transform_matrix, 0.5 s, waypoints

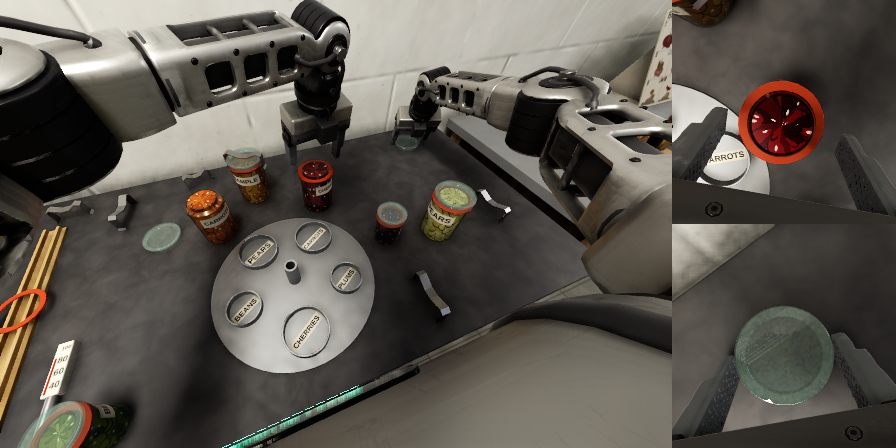R 649 -462 18, 38 -15 -91, -36 -93 0, 75. L 499 -123 135, 20 4 -98, 20 -98 0, 88. Base. Head -20 52. Camera 111 -26 422, 58 -21 -78, -34 -94 0
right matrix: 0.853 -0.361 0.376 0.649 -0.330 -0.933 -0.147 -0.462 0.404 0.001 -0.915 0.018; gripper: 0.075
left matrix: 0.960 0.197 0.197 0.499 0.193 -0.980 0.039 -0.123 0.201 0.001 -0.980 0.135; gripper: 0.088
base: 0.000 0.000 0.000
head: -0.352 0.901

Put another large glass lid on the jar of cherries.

right matrix: 0.876 -0.288 0.386 0.585 -0.262 -0.958 -0.120 -0.319 0.404 0.004 -0.915 0.100; gripper: 0.066
left matrix: 0.979 0.158 0.131 0.474 0.157 -0.987 0.021 0.071 0.133 0.000 -0.991 0.142; gripper: 0.091
